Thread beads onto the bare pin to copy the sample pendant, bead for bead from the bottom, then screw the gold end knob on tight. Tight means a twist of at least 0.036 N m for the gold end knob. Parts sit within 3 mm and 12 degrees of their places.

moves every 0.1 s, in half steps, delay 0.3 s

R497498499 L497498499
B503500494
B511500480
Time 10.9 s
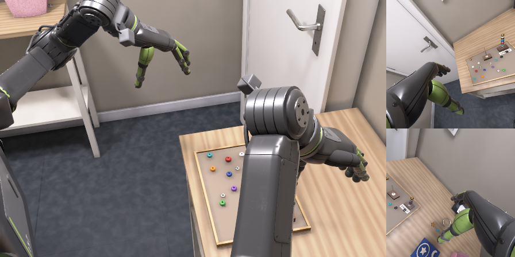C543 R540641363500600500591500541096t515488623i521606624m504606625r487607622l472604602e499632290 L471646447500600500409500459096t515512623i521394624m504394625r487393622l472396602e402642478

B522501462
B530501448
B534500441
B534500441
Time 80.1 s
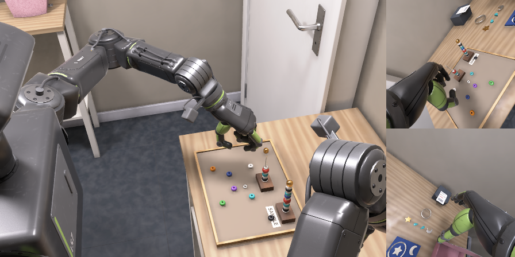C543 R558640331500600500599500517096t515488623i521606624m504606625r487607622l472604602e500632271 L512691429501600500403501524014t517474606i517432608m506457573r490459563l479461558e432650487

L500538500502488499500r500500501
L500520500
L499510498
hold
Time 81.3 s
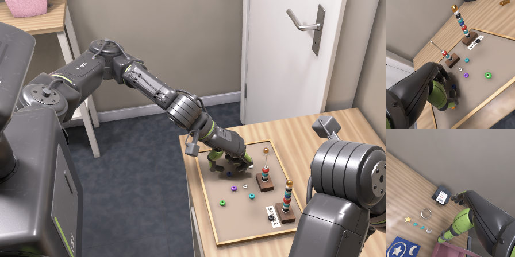C543 R559641331500600500599500517096t515488623i521606624m504606625r487607622l472604602e500632271 L509711430500600500400500502014t517474606i517432608m506456574r490459566l478461560e430657486

hold
L497500499
hold
hold
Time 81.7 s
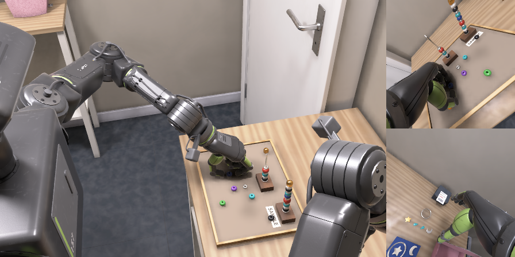C543 R558641331500600500599500517096t515488623i521606624m504606625r487607622l472604602e500632271 L509715431500600500400500502014t517474606i517433607m506456574r490459566l478461560e430658486

Lt500495500i500504501
hold
Li500505500
Li501505500
Lt500499500i501505500
Lt500503500i501505500
Lt500504500i500505500
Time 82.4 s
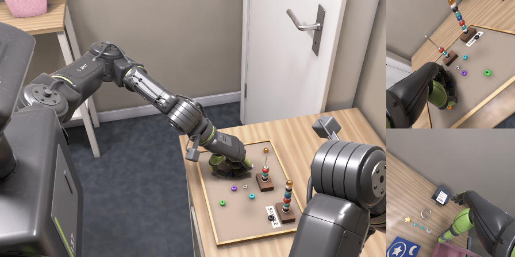C543 R559641331500600500599500517096t515488623i521606624m504606625r487607622l472604602e500633271 L509715431500600500400500502008t518470606i518435608m506456574r490459566l478461560e430658486

Li500504500
Li500504500
Li501504500
Li501504500
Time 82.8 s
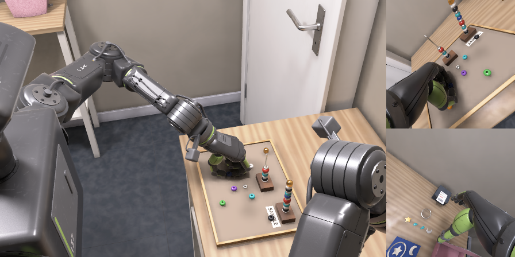C543 R559641331500600500599500517096t515488623i521606624m504606625r487607622l472604602e500633271 L509715431500600500400500502007t517471606i519441607m506456574r490459566l478461560e430658486

Li501504500
Lt500499500i499500500
Lt500496499i500501499m500500499r500500499l501500499
Lt500495499i500501499m500500497r500500497l501500497
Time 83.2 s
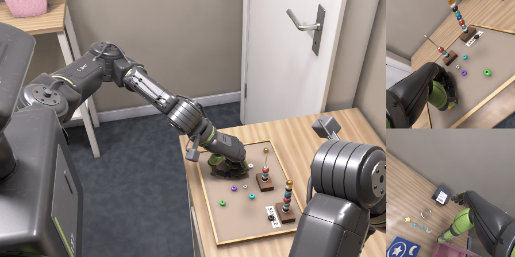C543 R559641331500600500599500517096t515488623i521606624m504606625r487607622l472604602e500632271 L509715431500600500400500502006t518472606i519445607m506456574r490459566l478461560e430658486

Li500503499
L500494500m500500497r500500497
L502486499m500500497r500500497l500500498
L513462494500488500500i501504498m500500497l500500498
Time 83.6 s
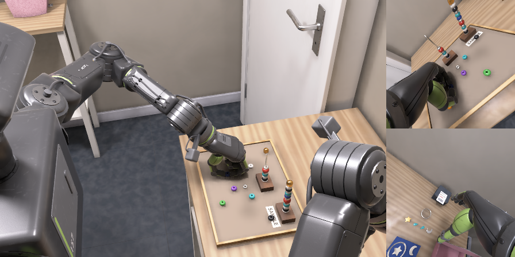C543 R558641331500600500599500517096t515488623i521606624m504606625r487607622l472604602e500632271 L509715431500600500400500502004t518470606i519446607m506456573r490459565l479461559e430658486

L530432485500468500500m500500497r500500497l500500498e552494483
L546414480500454500500m500500497l500499498e582494471
L556408479500448500500e599494458
L556414477500446500500m500500497r499499498l500499498e602492449
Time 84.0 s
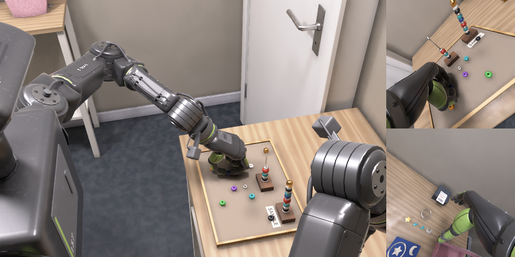C543 R559641331500600500599500517096t515488623i521606624m504606625r487607622l472604602e500633271 L510712430500600499400500499003t518469606i519445608m506456569r490459561l479461556e431658485

L551418477502448499500
L540432482502456499500
L531448487500466500500
L522466491500476500500
